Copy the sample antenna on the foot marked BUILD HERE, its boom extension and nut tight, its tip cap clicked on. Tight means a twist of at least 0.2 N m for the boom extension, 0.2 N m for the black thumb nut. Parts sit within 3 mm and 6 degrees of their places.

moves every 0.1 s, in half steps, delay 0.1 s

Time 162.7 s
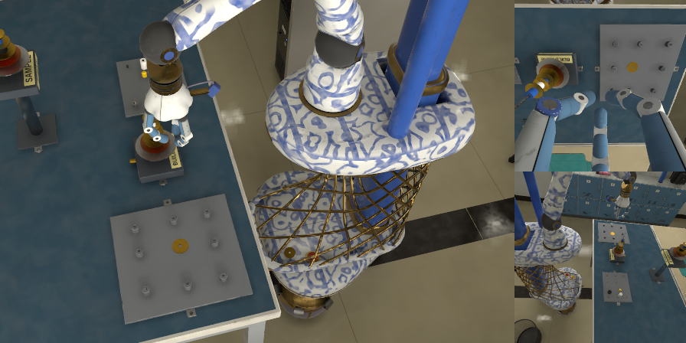C555 R468738444500600500475500403016t500484646i514508647m485509646e536653481

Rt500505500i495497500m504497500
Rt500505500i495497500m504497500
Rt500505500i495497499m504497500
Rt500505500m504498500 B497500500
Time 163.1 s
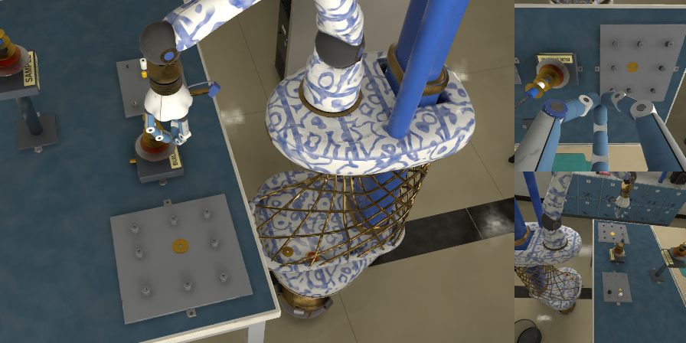C555 R467738444500600500475500403003t500491647i508504647m490505647e536653481

Ri497498499m505497500 B489500500
R502498501t500503498i495497497m504498498 B476500500
Rt500505497i493495496m506496496 B464500500
Ri492495496 B453500500
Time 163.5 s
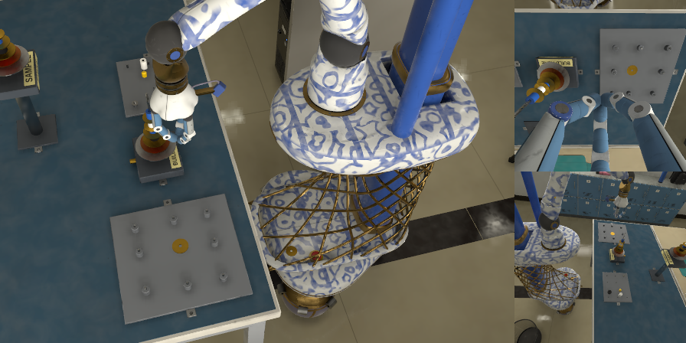C555 R472738445500600500475500403000t500493648i507504648m493504648e541653482

B445500501
B439500501
B437500500
B439500500
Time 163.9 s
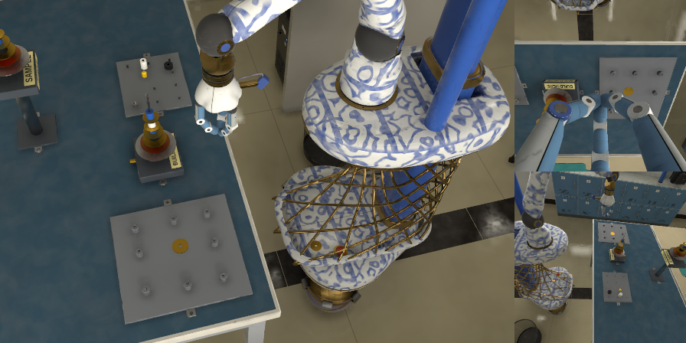C555 R495738450500600500475500403000t500493647i506504647m493504647e564653488

Ri494496497 B443500500
B449500500
B458500500
B471500501
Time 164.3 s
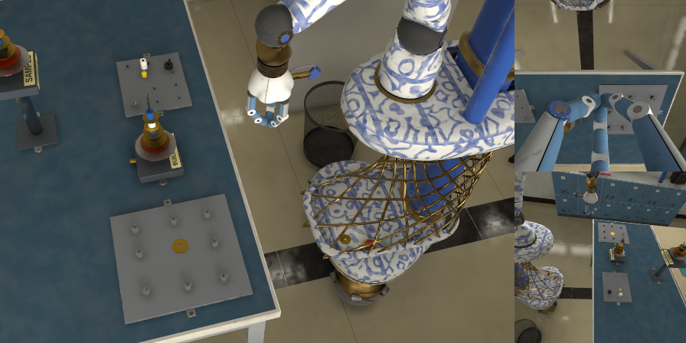C555 R520738457500600500475500403000t500493647i506504648m493504647e588653494

B484500501
Ri494497496
Rt500504497
Rm505497497
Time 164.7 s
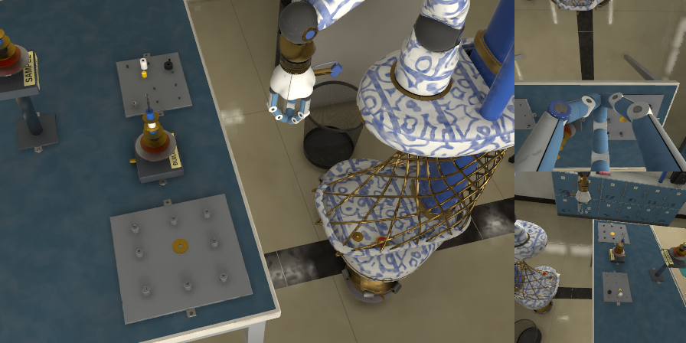C555 R528738458500600500475500403000t500493647i506504648m493504647e596653496

Rt500504498i494497497
hold
hold
hold
R506512496500510500500t500504498
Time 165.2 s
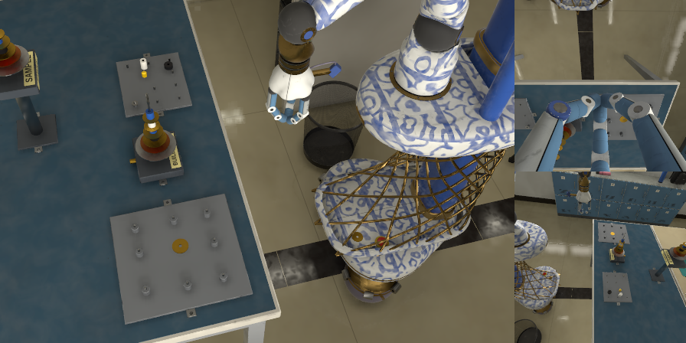C555 R527738458500600500475500403000t500493647i506504647m493504647e596653496

R515528491500522500500t500498499i500500498m500501499
R525546482500536500500t500485500i512507500m489507500
R535562478500548500500t500477500i521512500m481511500
R541574476500556500500t500479500i520512500m482511500
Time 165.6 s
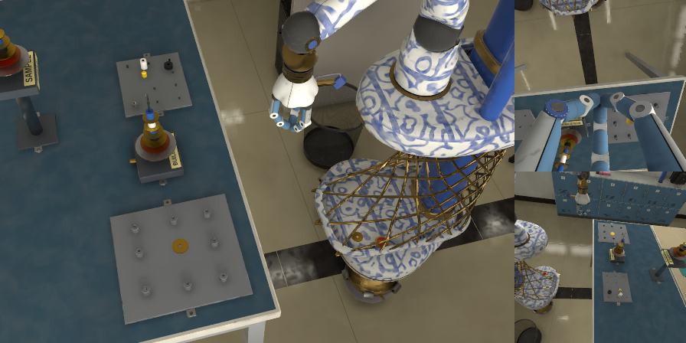C555 R530744456500600500460500408005t500489646i508505646m491505646e597653494

R541582474500558500500m488507500
R541586474498560499500i506503500
R543588477498560499500
R538586482500560500500
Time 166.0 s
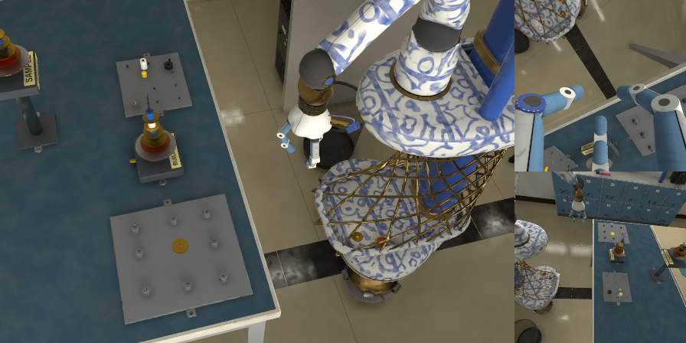C555 R538759452500600500429500429046t500468646i527516647m474515646e598656488

R535584484500560500500t500501500i500499500e507528449
R531582487498560499500e505530448
R528580490498560499500e502532451
R528582495498560499500
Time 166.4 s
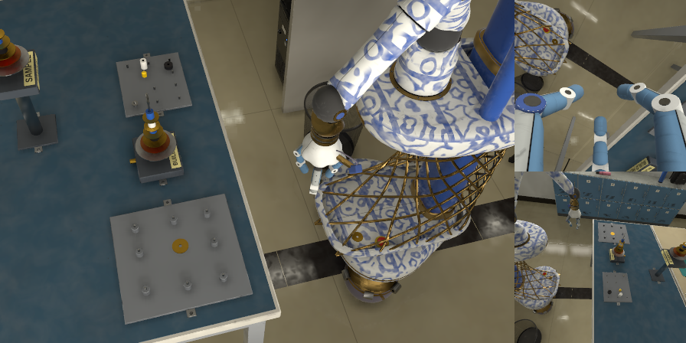C555 R546778448500600501405500468048t500468646i528516647m473516647e599662476

R528586495500560500500
R528588497499560502500
R527590498497560501500
R527592503498560499500
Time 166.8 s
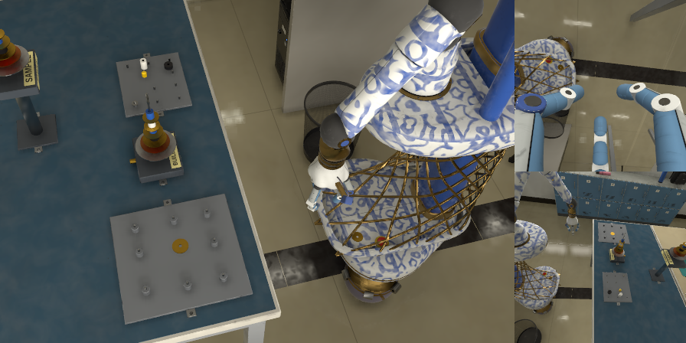C555 R553799446500600501402500520047t500469646i528516647m473516647e598671465

R524592506498558499500
R524596510500558500500
R525598513500560500500
R522598516497560501500e450566479
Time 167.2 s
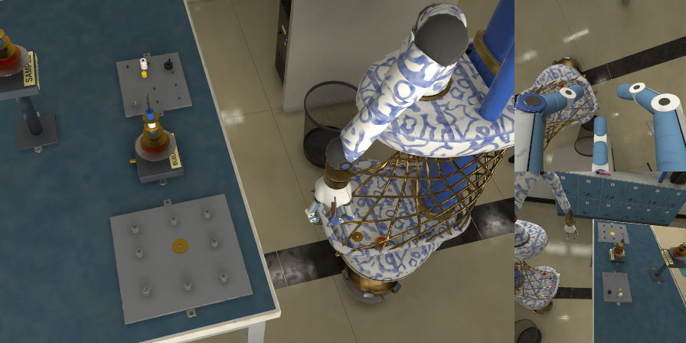C555 R559820447500600501421500561047t500469646i528516647m473516647e593684456

R519596517497558501500e433566493
R516590518498554499500e405562518
R518582519500550500500e365562556
R514558513500538500500
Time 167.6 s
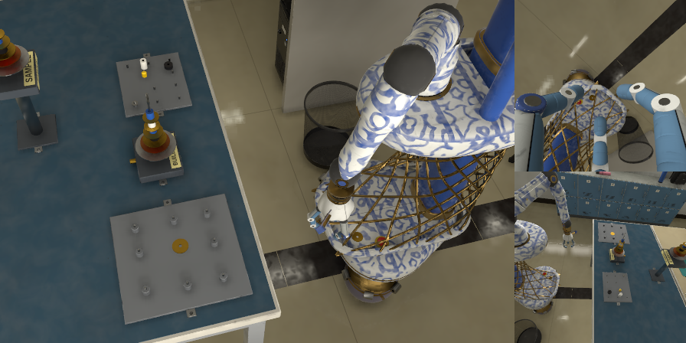C555 R564842451500600501454500589047t500469646i528516647m473516647e579699454

R506532502497524501500
R502516501498512499500e452522536
Re480508517
hold
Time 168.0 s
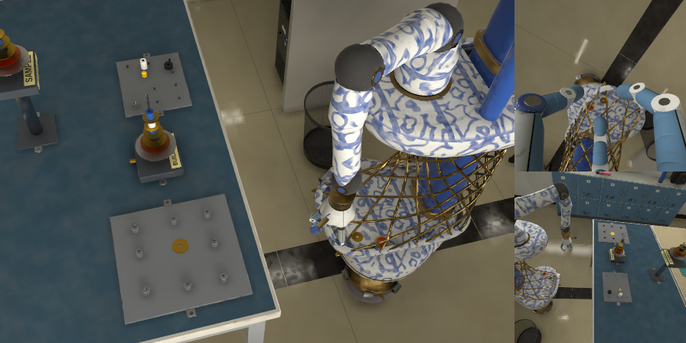C555 R566850453500600501473499596047t500469646i528516647m473516647e560708465

hold
hold
R500500500
R500506500e501506498
R500516500e501516498
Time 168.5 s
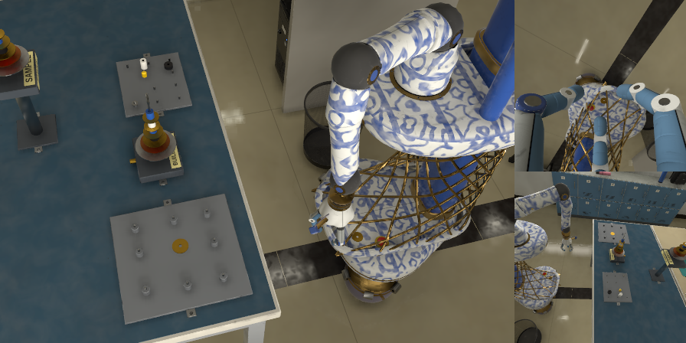C555 R566851452500600500474500596047t500469646i528516647m473516647e559708465

R500526500e500526500
R502534501e499536502
R502544501e497544501
R500550500e495552502
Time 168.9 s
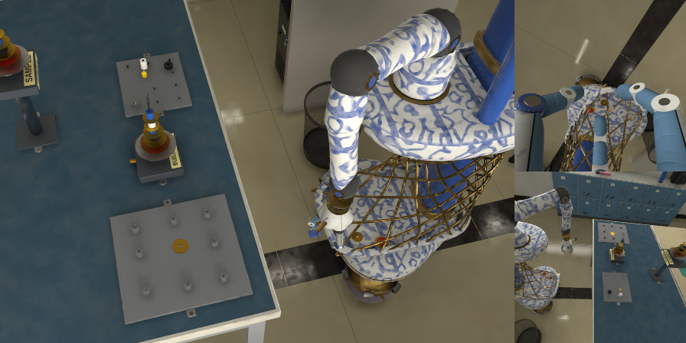C555 R566856452500600500474500596047t500469646i528516647m473516647e559713465

R500548500e495548502
R500538500e500540500
R500536500e500536500
R500536500e500538500
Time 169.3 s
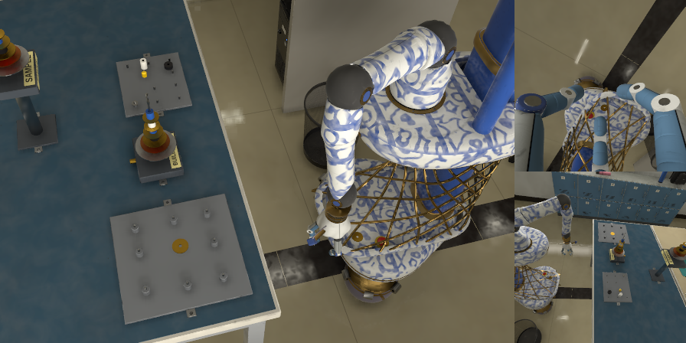C555 R566866452500600500474500596047t500469646i528516647m473516647e558724465

R500536500e500536500
R500534500e500536500
R500534500e499536502
R500538500e499540502
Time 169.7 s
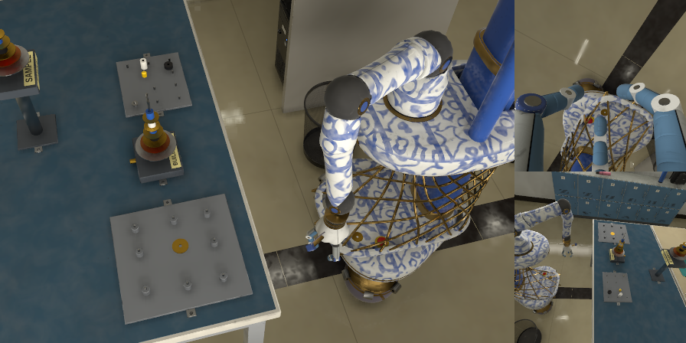C555 R566874452500600500474500596047t500469646i528516647m473516647e558732465

R500542500e500542500
R500542500e500542500
R500540500e500540500
R500538500e500538500
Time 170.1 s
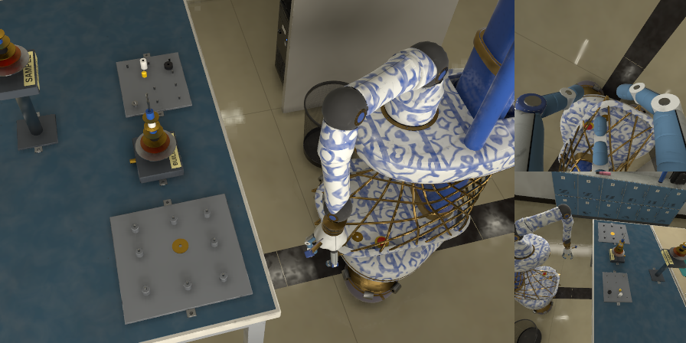C555 R566884452500600500474500596047t500469646i528516647m473516647e558741466

R500538500e500538500
R500536500e500536500
R500534500e502534501
R500538500e502538501
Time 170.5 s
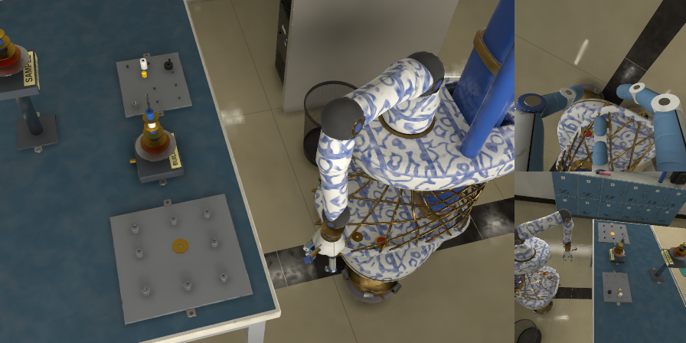C555 R566892452500600500474500596047t500469646i528516647m473516647e558749465

R500536500e503536499
R500530500e505530498
R499520502e505520498
Re503510499
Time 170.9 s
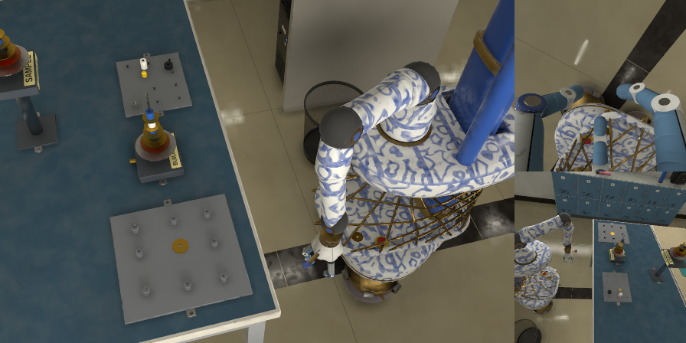C555 R566899452500600500474500596047t500469646i528516647m473516647e559757465

hold
hold
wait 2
R500498500
R500492500e500492500
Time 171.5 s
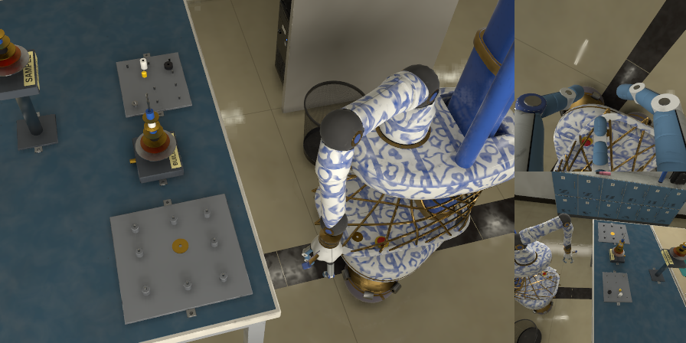C555 R566900453500600500474500596047t500469646i528516647m473516647e559758465

R500480500e500482500
R501470498e500470500
R500460500e503462499
R500452500e505452498
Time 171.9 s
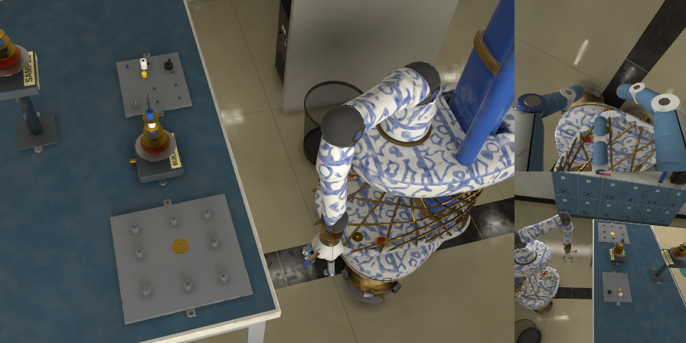C555 R566896452500600500474500596047t500469646i528516647m473516647e559754465

R500454500e503454497
R502456501e501456498
R502456501e500456500
R500456500e500458500
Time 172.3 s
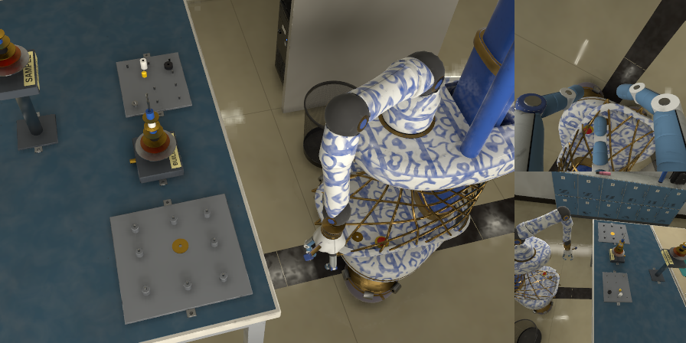C555 R566886452500600500474500596047t500469646i528516647m473516647e560743465

R500458500e500458500
R500458500e501458498
R500456500e500458500
R500456500e500458500
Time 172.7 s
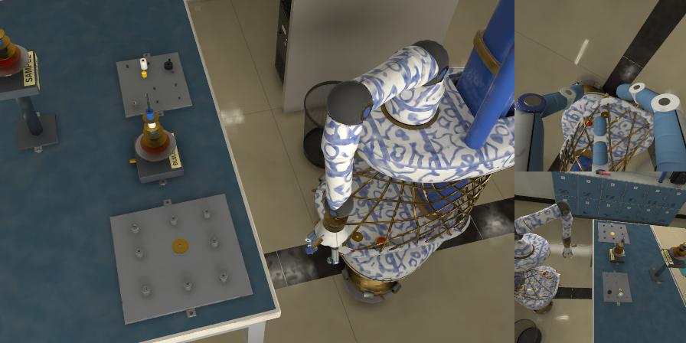C555 R566878452500600500474500596047t500469646i528516647m473516647e560733465

R500458500e500458500
R500460500e500460500
R500464500e498464499
R500458500e500458500
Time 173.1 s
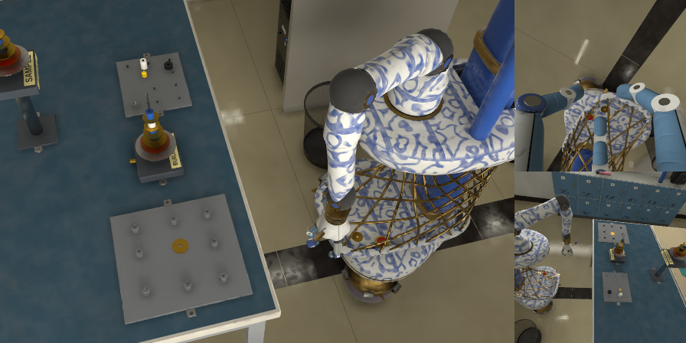C555 R566867452500600500474500596047t500469646i528516647m473516647e560724465

R500458500e500458500
R500460500e500460500
R500462500e500462500
R500462500e500462500
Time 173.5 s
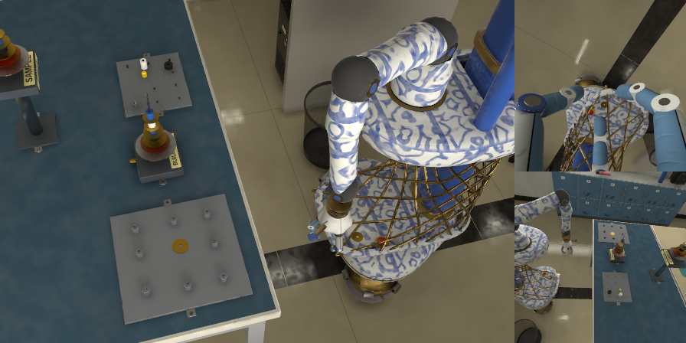C555 R566859452500600500474500596047t500469646i528516647m473516647e560715465

R500466500e497468501
R500476500e493476501
R499486502e492484503
Re497494501
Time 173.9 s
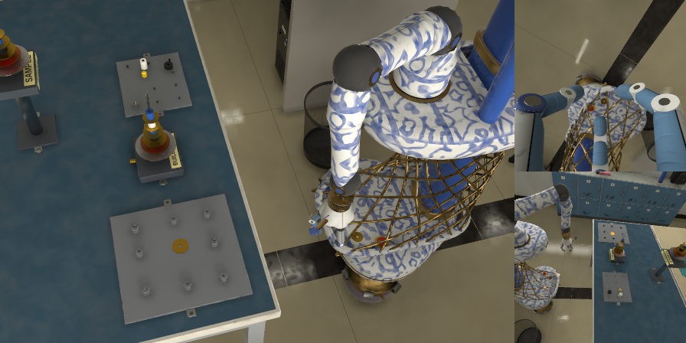C555 R566851452501600500474500596047t500469646i528516647m473516647e559708465

R500498500
hold
hold
hold
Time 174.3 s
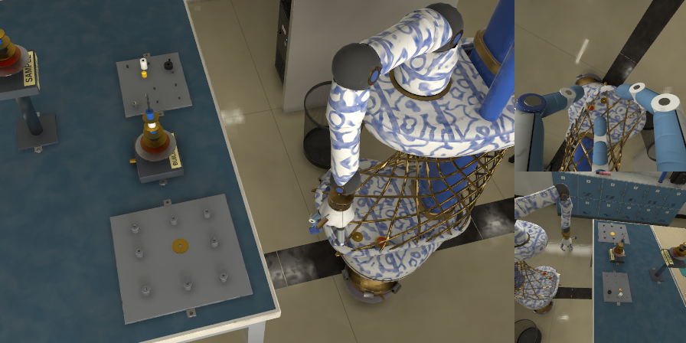C555 R566851452500600500474500596047t500469646i528516647m473516647e559708465

R496484498500490500500
R493466495500478500500e560458462
R489444489499466502500e613444435
R486426483499456502500e627438441
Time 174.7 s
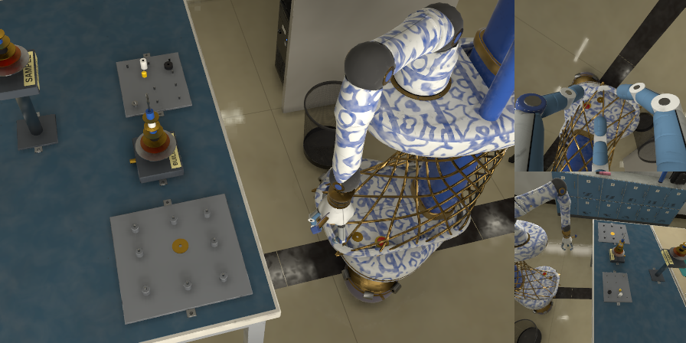C555 R564846452500600500463500593047t500469646i528516647m473516647e565704462

R484412482500448500500e609436468
R480404485502442501500e586434493
R478400484502440501500
R478398486502440501500
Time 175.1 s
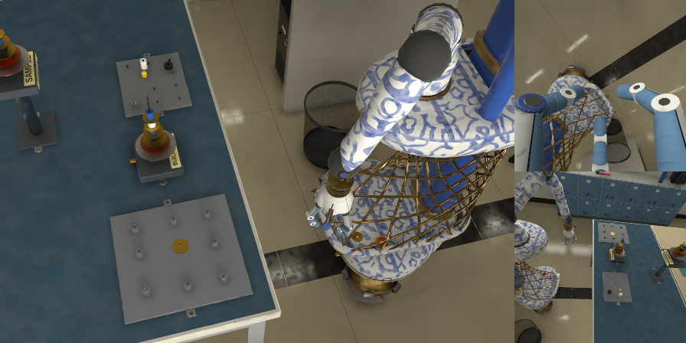C555 R560826448500600499429500571047t500469646i528516647m473516647e587689455

R475402492502440501500
R475404493502440501500
R475408493502440501500
R474410495502440501500
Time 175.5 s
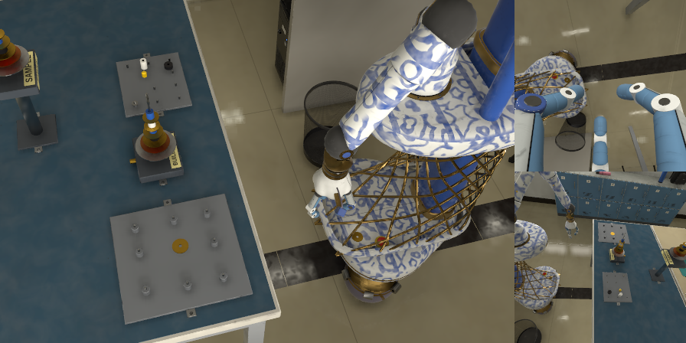C555 R555805446500600499406500533047t500469646i528516647m473516647e596675462

R472410499502440501500
R471412501502438501500
R472416503502440501500
R472422503502440501500
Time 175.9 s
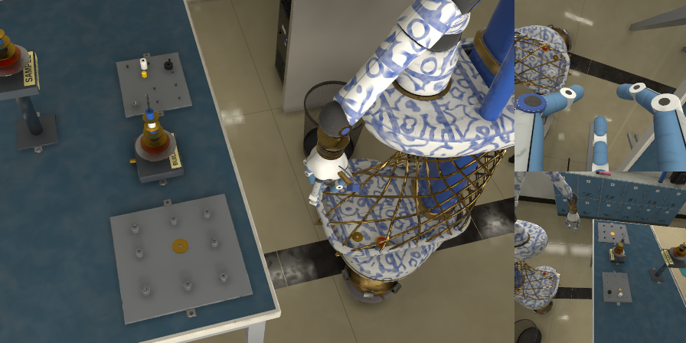C555 R550785445500600500401500487047t500469646i528516647m473516647e598665472

R472424503500440500500e502474540
R472422505500440500500
R468418508502440501500
R463416510502440501500
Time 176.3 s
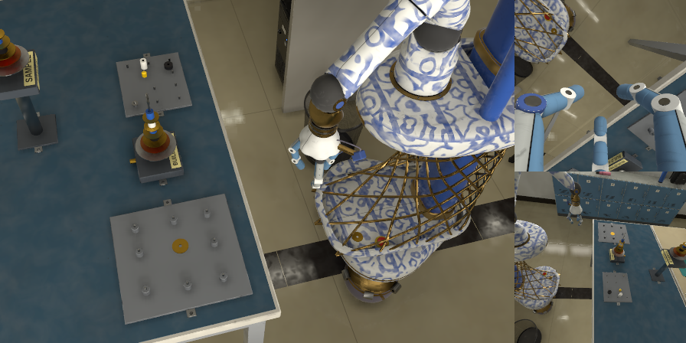C555 R543768447499600499417499444047t500469646i528516647m473516647e599658482

R462416512503440499500
R461416514502442501500
R461424514500444500500
R467436512500448500500
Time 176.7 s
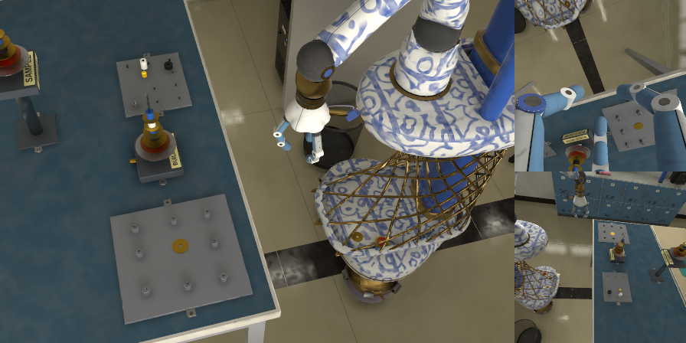C555 R535750449499600500449499414047t500469646i528516647m473516647e597655491

R475454509500460500500
R484470506502474501500
R492484503502486501500
hold
